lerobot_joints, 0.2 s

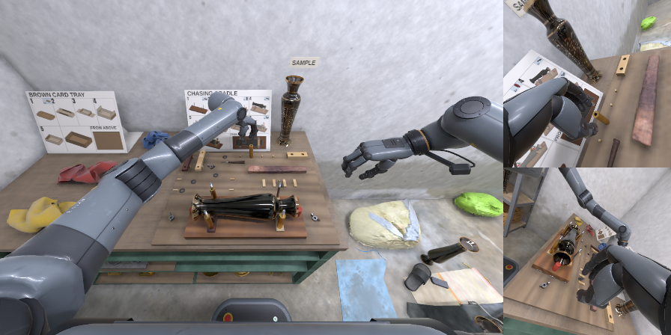R joints 0 91 6 111 138 -70 -66, 458 -313 222, 6 23 -97, 16 96 24, 30, tips 17 24 123, 26 70 125, 6 70 125, -13 40 66. L joints 65 25 -48 63 62 -60 2, 735 15 139, -2 -3 -100, -76 65 0, 33, tips 17 -22 124, 26 -71 125, 6 -72 124, -13 -40 66. Torso joints 627. Base. Head 0 47. Camera 130 -1 601, 68 0 -73, 0 -100 0
{"right_j1.pos": -0.2, "right_j2.pos": 91.3, "right_j3.pos": 5.8, "right_j4.pos": 110.6, "right_j5.pos": 137.9, "right_j6.pos": -69.6, "right_j7.pos": -66.3, "right_grip.pos": 31, "right_thumb_x.pos": 16.9, "right_thumb_y.pos": 23.7, "right_thumb_z.pos": 123.1, "right_index_x.pos": 25.6, "right_index_y.pos": 70.1, "right_index_z.pos": 124.8, "right_middle_x.pos": 5.6, "right_middle_y.pos": 70.4, "right_middle_z.pos": 124.7, "right_ring_x.pos": -13.1, "right_ring_y.pos": 40.4, "right_ring_z.pos": 66.4, "left_j1.pos": 64.6, "left_j2.pos": 24.5, "left_j3.pos": -47.8, "left_j4.pos": 63.4, "left_j5.pos": 62.3, "left_j6.pos": -59.8, "left_j7.pos": 1.8, "left_grip.pos": 35, "left_thumb_x.pos": 16.6, "left_thumb_y.pos": -21.8, "left_thumb_z.pos": 123.5, "left_index_x.pos": 25.8, "left_index_y.pos": -71.5, "left_index_z.pos": 124.7, "left_middle_x.pos": 5.6, "left_middle_y.pos": -71.8, "left_middle_z.pos": 124.4, "left_ring_x.pos": -13.1, "left_ring_y.pos": -40.4, "left_ring_z.pos": 66.3, "t1.pos": 627.0, "forward.pos": 0.0, "left.pos": 0.0, "turn_left.pos": 0.0, "pan.pos": 0.1, "tilt.pos": 47.1}

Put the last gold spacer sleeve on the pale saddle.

{"right_j1.pos": 0.3, "right_j2.pos": 91.3, "right_j3.pos": 5.3, "right_j4.pos": 105.7, "right_j5.pos": 139.1, "right_j6.pos": -73.4, "right_j7.pos": -69.3, "right_grip.pos": 32, "right_thumb_x.pos": 17.0, "right_thumb_y.pos": 23.8, "right_thumb_z.pos": 123.2, "right_index_x.pos": 25.7, "right_index_y.pos": 69.9, "right_index_z.pos": 124.8, "right_middle_x.pos": 5.6, "right_middle_y.pos": 70.3, "right_middle_z.pos": 124.7, "right_ring_x.pos": -13.3, "right_ring_y.pos": 40.5, "right_ring_z.pos": 66.0, "left_j1.pos": 66.3, "left_j2.pos": 22.3, "left_j3.pos": -48.5, "left_j4.pos": 59.6, "left_j5.pos": 61.6, "left_j6.pos": -59.1, "left_j7.pos": 2.2, "left_grip.pos": 35, "left_thumb_x.pos": 16.7, "left_thumb_y.pos": -21.7, "left_thumb_z.pos": 123.5, "left_index_x.pos": 25.7, "left_index_y.pos": -71.5, "left_index_z.pos": 124.7, "left_middle_x.pos": 5.6, "left_middle_y.pos": -71.8, "left_middle_z.pos": 124.4, "left_ring_x.pos": -13.3, "left_ring_y.pos": -40.5, "left_ring_z.pos": 65.9, "t1.pos": 626.0, "forward.pos": 0.0, "left.pos": 0.0, "turn_left.pos": 0.0, "pan.pos": 0.1, "tilt.pos": 47.1}
